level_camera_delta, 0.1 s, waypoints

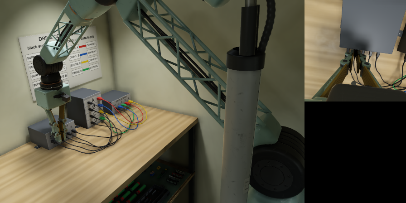R -448 555 1025, -5 100 3, 57 0 82, 10. Base. Camera 613, -2 37 93, 100 5 0

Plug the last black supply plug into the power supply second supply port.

R496499503500500501490 B500500500
